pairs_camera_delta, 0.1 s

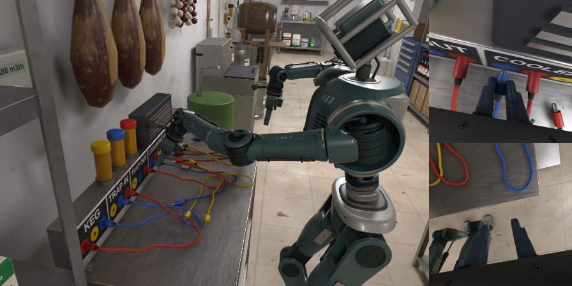R 228 -97 1448, -17 89 43, 18 -40 90, 32. L -205 70 1230, -49 75 44, 20 -40 90, 16. Base. Camera 647, 3 -91 -42

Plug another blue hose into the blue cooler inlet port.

R: position x=+0 y=+0 z=+0 | L: position x=-5 y=+0 z=+1 rotation rx=+0.1 ry=-0.1 rz=+0.4 grip=-16 | base forward=+0 left=+0 turn_left=+0.0
